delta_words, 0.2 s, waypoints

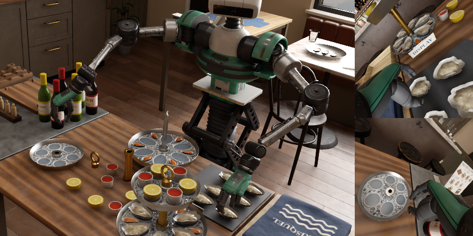R -389 924 1656, 1 100 1, -92 1 -39, 16, tips 15 31 124, 24 62 125, 7 62 125, -10 40 66, -21 39 60. L 275 1006 1283, 0 100 0, 63 0 77, 63, tips 15 -8 125, 24 -86 125, 7 -86 126, -10 -41 66, -21 -39 59. Base. Camera 1061, 4 46 88, 100 -9 0

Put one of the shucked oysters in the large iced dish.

R right 0 close 1t500500500i501500500m500500500r500500500l500500500 L right 1 down 11 cw 1 close 1t500500500i500500500m500500500l500500500 B500500500
